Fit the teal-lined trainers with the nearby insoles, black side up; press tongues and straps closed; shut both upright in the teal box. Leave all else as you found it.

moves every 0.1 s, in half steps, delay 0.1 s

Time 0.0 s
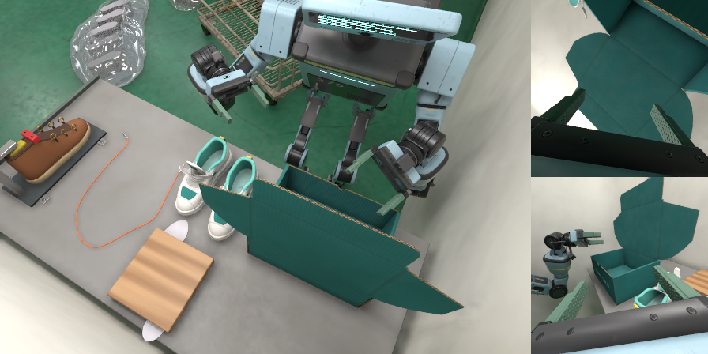C560 R493679400557508418419486443110e462745476 L560673341424506435561541432110e626741388

hold
R500496500 L500496500
R500488500e488482516 L500486500e504486498
R501476501e483464528 L501474501e507474501
R500464503e484454526 L500464503e507464501
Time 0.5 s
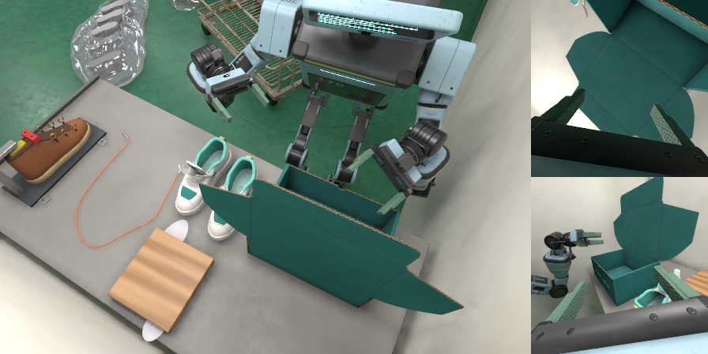C560 R493677400556508418419486443110e461743477 L560671341424506435561541432110e627740388

R500456500e483448519 L499458501500500500500e506456500
R500448500e478440515 L500448500e503450494
R500448500499500501500e482442514 L500448500e501450496
R500452500e489448512 L500452500e504452498
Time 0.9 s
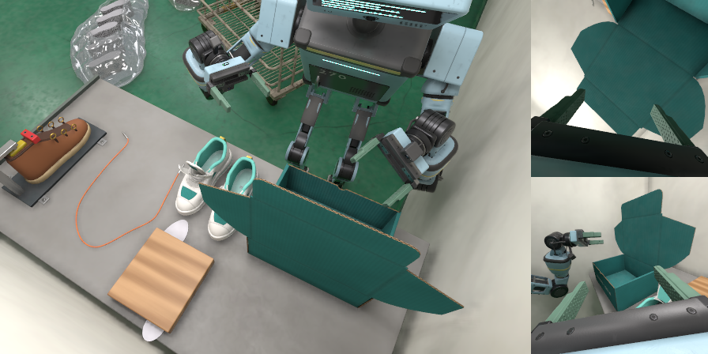C560 R493665401556508418419486443110e455728482 L560659342424506435561541432110e627727387

R500456500e494452513 L500456500e506456503
R500458500e495452512 L501456501499500501500e504456504
R500456500e495452512 L501456501e504456504
R501456501e495452512 L500456500e504454504
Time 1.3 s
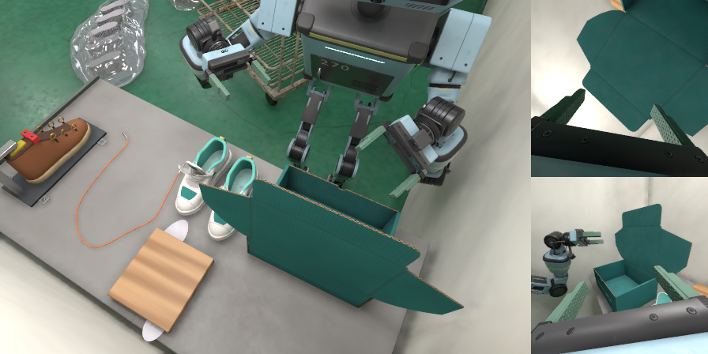C560 R493655401556508418419485443110e454717484 L560649342424505435561541432110e629718387

R501454501e498450511 L500456500e504452504
R500456500499500499500e499452513 L500456500e506454505
R500458500e499452513 L500456500e505454507
R499456501e498450511 L500456500499500499500e505454507
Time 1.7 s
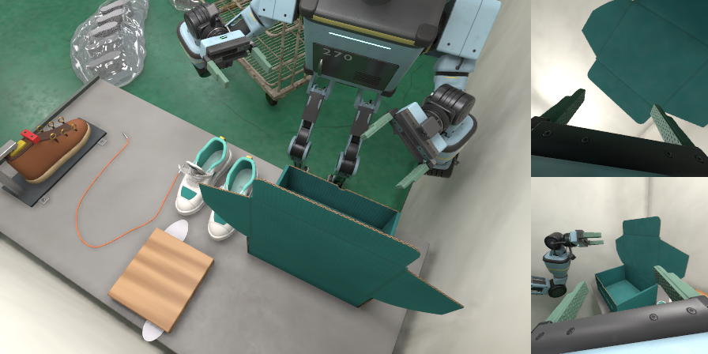C560 R493645401557507418419485443110e453706487 L560639342424505435561541432110e630707388

R499456501e499450513 L501458501e508454510
R500460500e501450514 L501460501500500500500e508456512
R500462500e502450515 L500460500e508454512
R500462500e501450517 L499462499e509454517
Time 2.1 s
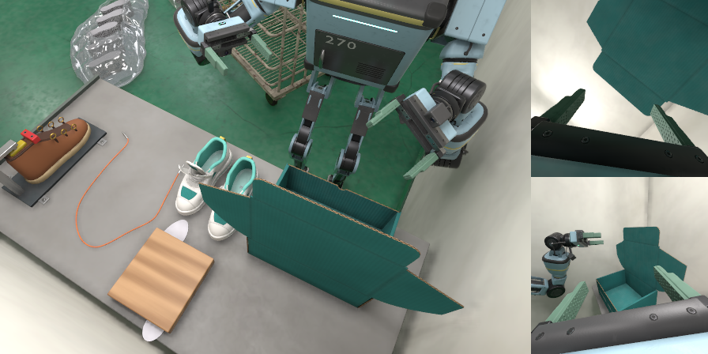C560 R493636401557507418419485443110e453695489 L560629342424505435561540432110e631697391

R500466500e502450521 L499468499e511458521
R500478497e507456525 L500480497501500499500e514464526
R498490496503500500500e504468522 Le512478522
R498502496e499482516 L500506497503500500500
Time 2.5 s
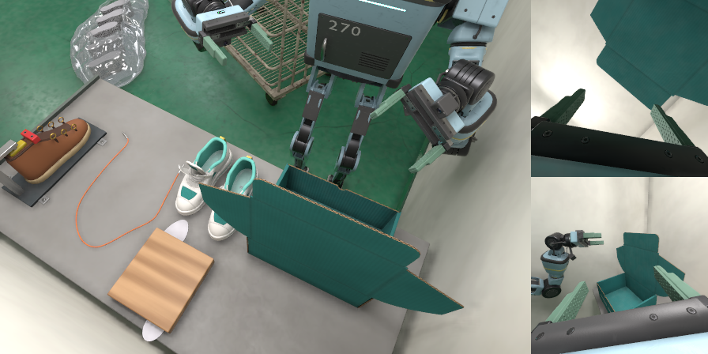C560 R493630401557507418419485443110e454687493 L560624342424505435561540432110e633690394

hold
hold
hold
hold
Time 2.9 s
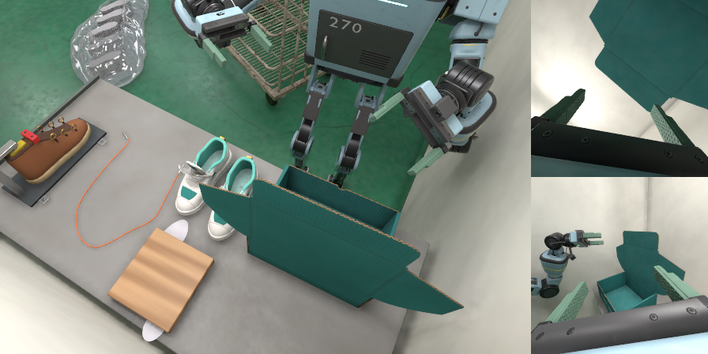C560 R493631400557508418419486443110e454685495 L560626341424506435561541432110e634690396

hold
Le526486486
Le551476476
Le557470476
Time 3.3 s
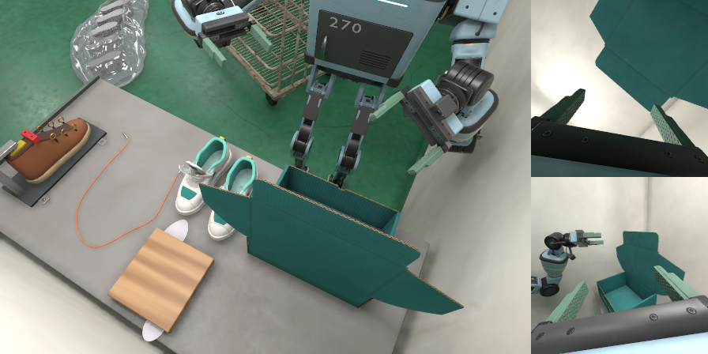C560 R493631400557508418419486443110e454685495 L560626341424506435561541432110e636689395

Le554466479
L500498500e553464480
L501498499
L500504500501500501500
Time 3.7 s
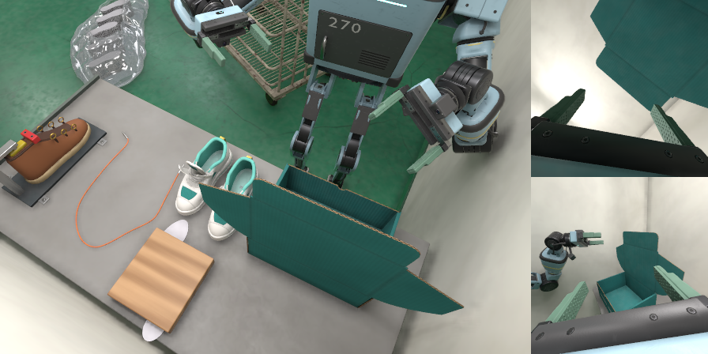C560 R493631401557508418419486443110e454685495 L559626342424506435561541432110e644685392

hold
R500500500 L500498500
hold
hold
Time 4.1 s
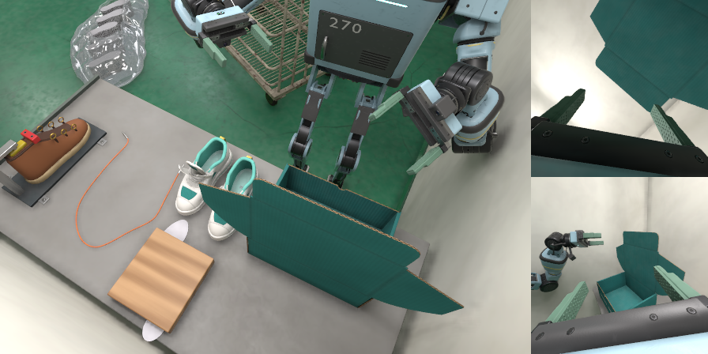C560 R493631400557508418419486443110e454685495 L559626342424506435561542432110e644685392

B501498501
B502495502
R497500500 B503491503
B505488505
B507484507
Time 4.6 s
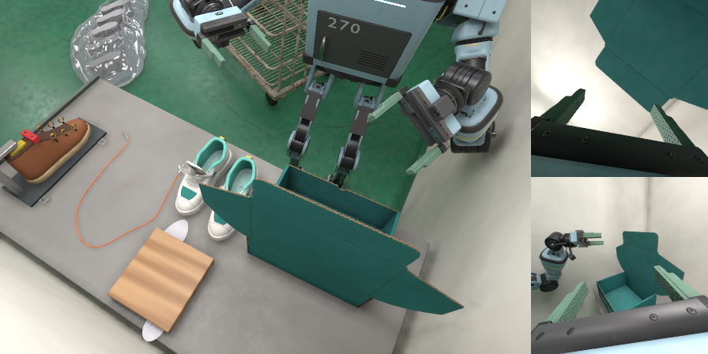C560 R491631400557508418420486442110e450685494 L558626341424506435561542433110e641685393

B508480508
B509477509
B511475511
B512472512
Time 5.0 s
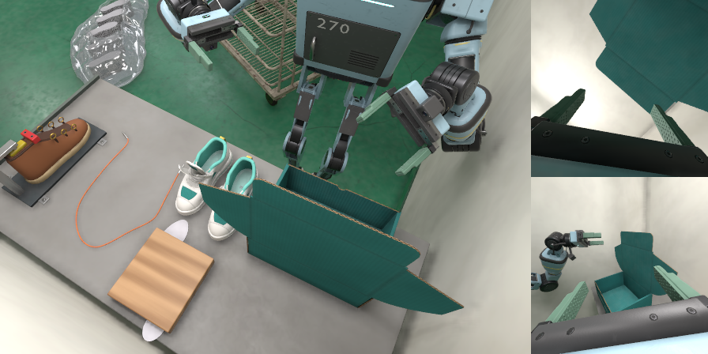C560 R483631397559508420421486440110e439685490 L552626340426506433563542434110e633685394

B513470513
B514467513
B515465514
B515464515
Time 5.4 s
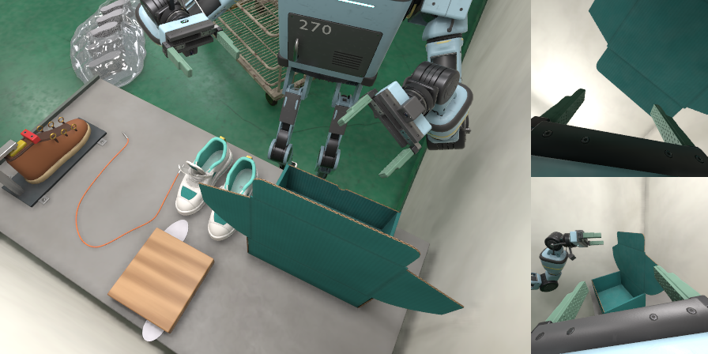C560 R472631392562508422423486437110e424685483 L543626338429506430566542437110e621685395

B515464516
B516463516
B516462516
B516462516
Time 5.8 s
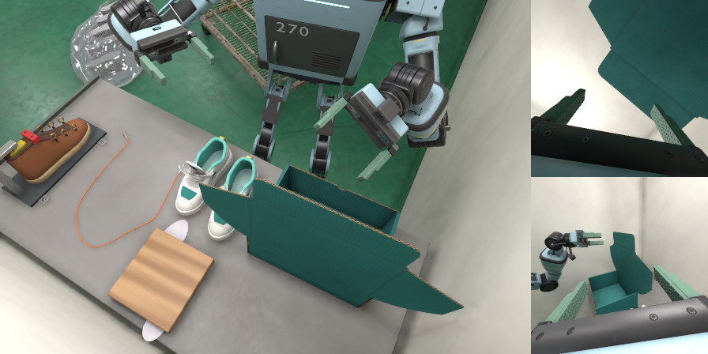C560 R460631386566508425427486434110e407685474 L533626336432506427569542440110e608685396

B516462516
B516463515
B515464515
B515465514
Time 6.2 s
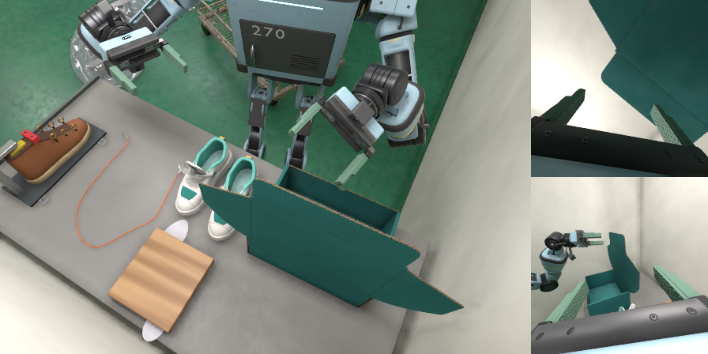C560 R446631379570508429430486430110e390685465 L522626333436506423571542444110e595685397

B514467514
B513469513
B512472512
B511475510
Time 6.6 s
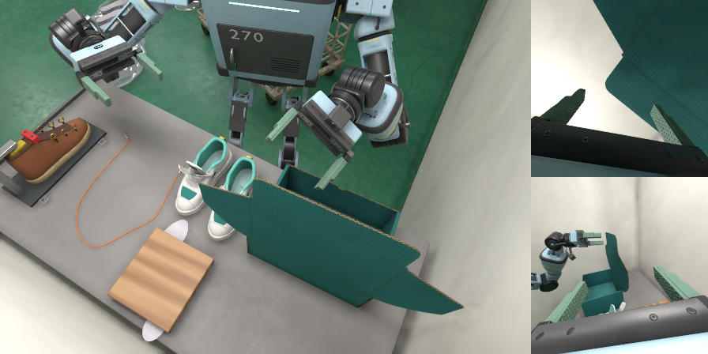C560 R435631373572508432433486427110e376685457 L513626329439506421574542447110e583685397

B509478509
B508480508
B506484507
B505488506
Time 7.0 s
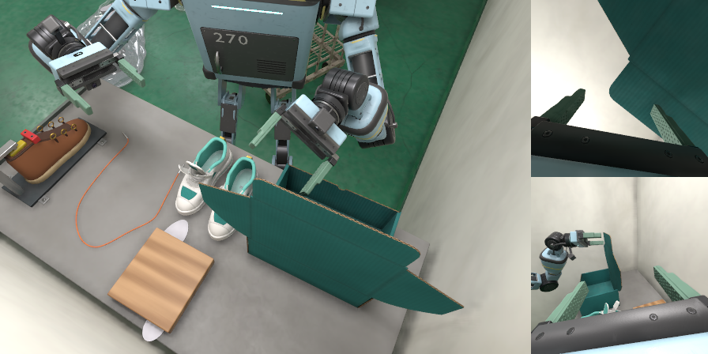C560 R428631369574508434435486425110e367685451 L507626327441506419575542449110e576685396

B504491504
B502494502
hold
hold
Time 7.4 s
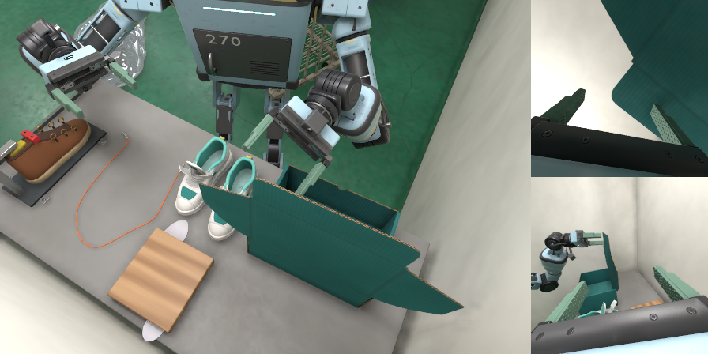C560 R426631367575508434436486425110e365685449 L505626326442506419576542449110e574685396

hold
hold
hold
hold
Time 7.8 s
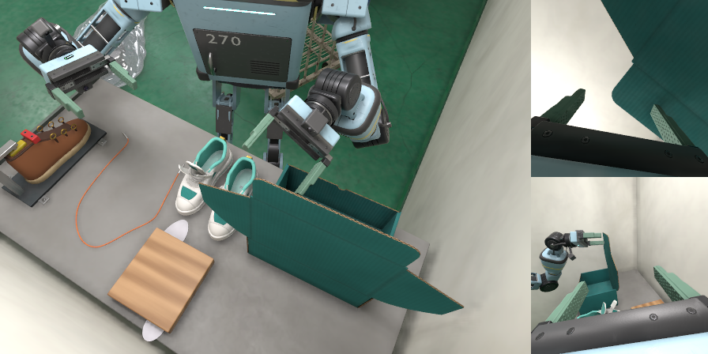C560 R426631367575508434436486425110e365685449 L505626326442506419576542449110e574685396

hold
hold
R498516490507504498460 L458510532516522518460
R493532480515506498460 L415518564533544535460
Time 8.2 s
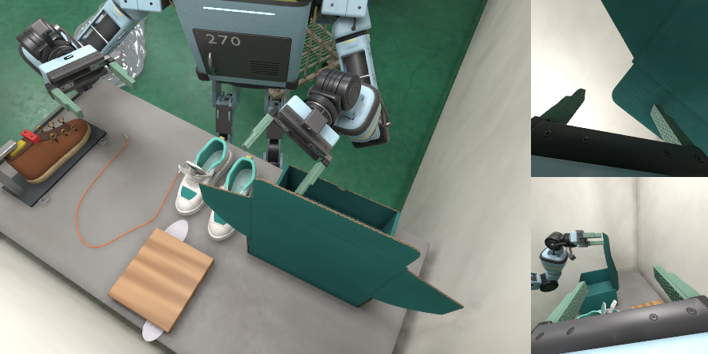C560 R426632366574509434435488425108e365685450 L502627329437507423570548447100e573686397

R492538476520508496460 L404516575542550543460
R492536476520508496460 L410506575542548543460
R493536478518508498460 L417498571545546543460
R493534478518508498460 L424490566546546542460
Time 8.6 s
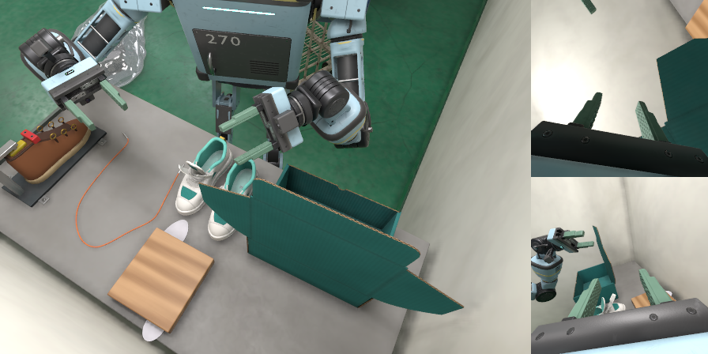C560 R424641361571517431430500428050e364685450 L482628345412502453529582450043e560692400

R493536478518508495460 L432482560549546542460
R493536478518508495464 L442476555550544540472
R493536478518508498500 L451470550551542539500
R493536478518508498500 L458466543551540539500
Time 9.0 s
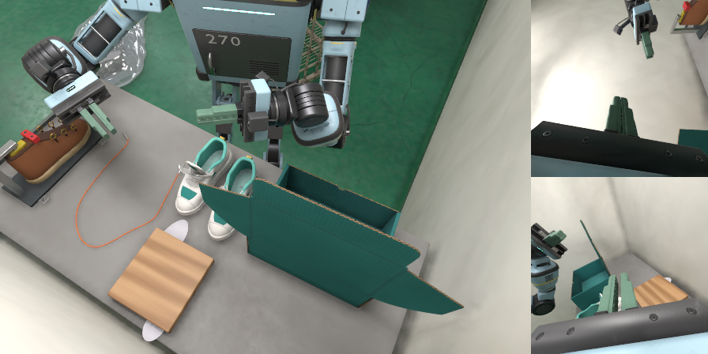C560 R423648356567525430426512433000e364685450 L469623357403485482488598482000e546696403

R493538478520508496500 L466462534554538538500
R493538478520510496500 L471460525556538537500
R493536478518508498500 L478458515557538536500
R493534478518508498500 L483458504558536537500e462498512
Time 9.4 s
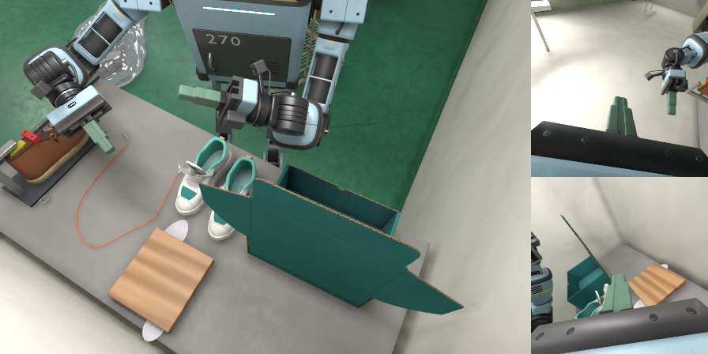C560 R422656352564532430423521440000e365685448 L463616363407464497465591523000e536697406

R493536478517508496500 L485462492560534535500e490498502
R495538479517508496500 L489466482560532533500e492498500
R495536479520508496500 L490472472561530531500e490496499
R492536479520508496500 L491476465564530531500e493496499
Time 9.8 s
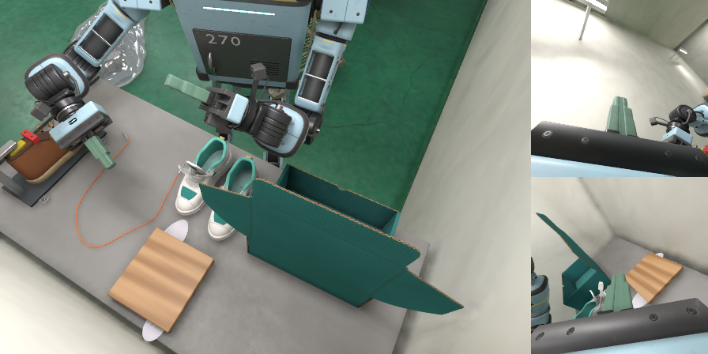C560 R420665347560541431420532449000e366685445 L459607359421439497457552574000e530696407

R492536479518508498500 L489486455566528528500e492496500
R495536479518508498500 L486496447568526526500e486496501
R495534479518508498500 L480506439569524525500e498494493
R493538480520508496500 L476518432569522522500e509490484
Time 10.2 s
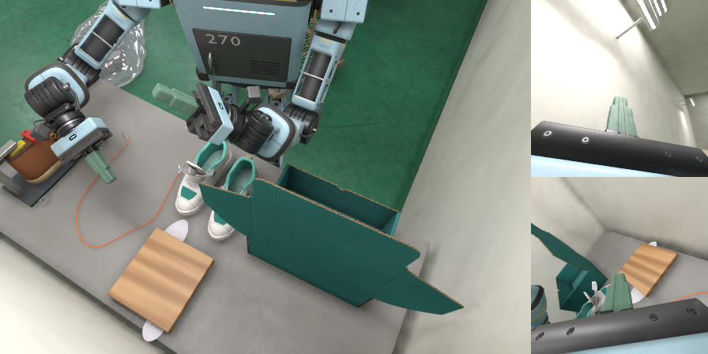C560 R419673342557549434418541459000e368685442 L456606348432430478470500595000e528695407

R492536479517508496500 L470532426572520519500
R493538480518508498500 L461546427572518516500
R493534480518508498500e515504481 L457558431570514512500
R495532479517508496500 L459570433571512508500
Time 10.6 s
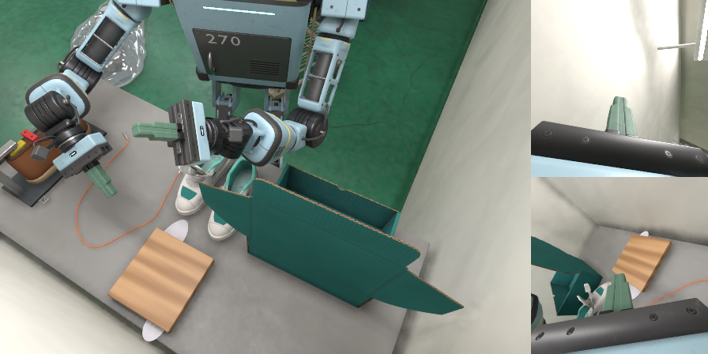C560 R417681338555557438417547470000e370685438 L448614333436440452486448584000e537688396

R495534479517508496500 L456590433574508502500
R495534482517508496500 L446604443573508496500
R492534482517508496500 L441614457572506492500
R493534480518508498500 L443622467572506487500
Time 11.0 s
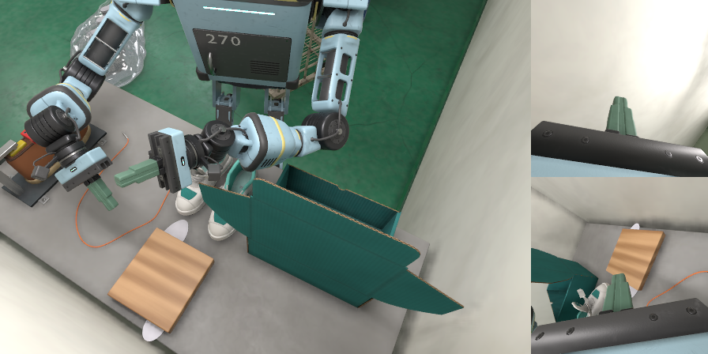C560 R416687334553562442417552481000e372685435 L439633321433468433490414551000e542678388

R495536479518508498500 L447630481570504480500
R493536480520508496500 L454634494568504473500e480444474
R493536480520508496500 L464640510565504467500e479442476
R493534480518508498500 L477640522563504460500e474446481
